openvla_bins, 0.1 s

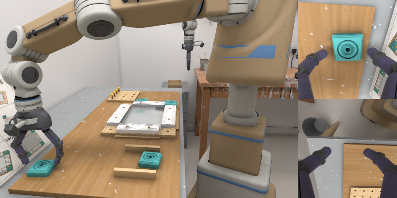R 234 -192 1241, 3 95 30, -14 30 -94, 57, tips 0 -37 146, 0 37 147. L -294 164 572, 3 95 30, -100 2 5, 71, tips 0 44 146, 0 -44 147. Base. Camera 374, -3 -95 -30

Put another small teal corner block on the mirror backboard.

128 128 128 128 128 128 116 128 128 128 128 128 128 128 132 129 128 129 129 145 128 128 128 128 128 128 128 128 128
